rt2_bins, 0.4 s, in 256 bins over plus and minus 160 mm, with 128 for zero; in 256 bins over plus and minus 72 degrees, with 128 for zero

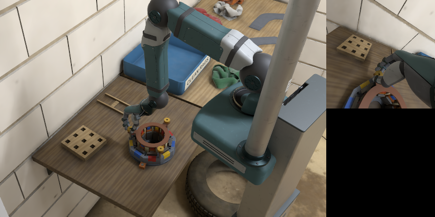R 495 109 102, -4 21 -98, 99 -10 -6, 15, tips 17 32 124, 25 60 125, 7 64 124. Base. Camera -300 812 1214, 48 -55 -68, -72 -70 5

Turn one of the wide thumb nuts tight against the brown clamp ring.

0 128 128 128 128 128 128 197 126 100 139 131 144 133 129 144 133 128 128 128
